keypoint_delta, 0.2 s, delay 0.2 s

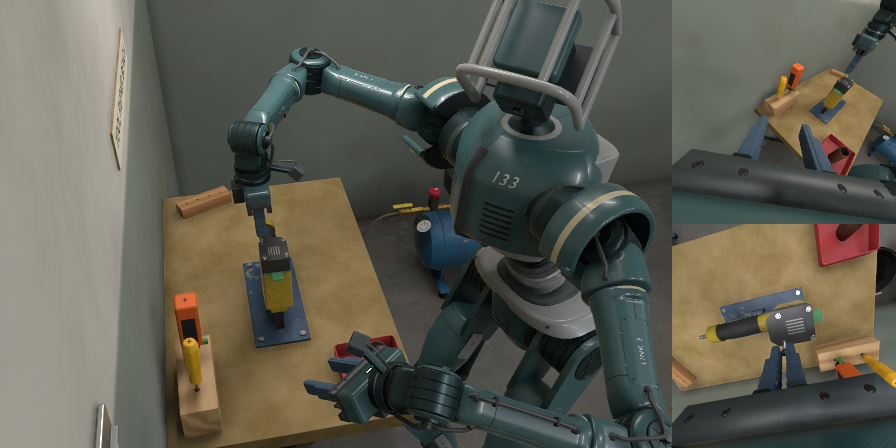R -160 881 1143, 3 100 1, 20 0 -98, 8. L -25 814 701, -67 49 57, 64 -1 76, 44. Base. Camera 1147, -1 61 79, 100 1 0

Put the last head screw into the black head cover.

R500519500501499493499499507 B500500500
